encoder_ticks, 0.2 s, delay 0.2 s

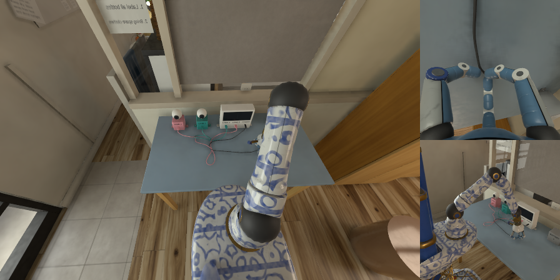R joints 19 44 -12 112 40 13 -38, 493 -226 29, 23 -10 -97, 86 -44 25, 12, tips 0 -26 132, 7 -5 135, -8 0 136. Torso joints 491. Base. Camera 14 144 786, 60 -5 -80, -9 -100 0
2259,2548,1916,3322,2505,2197,1620,12,0,-26,132,7,-5,135,-8,0,136,491,0,0,2048

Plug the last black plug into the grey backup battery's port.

2281,2577,1932,3308,2506,2173,1608,14,0,-26,132,-8,-5,125,7,-4,125,491,0,0,2048
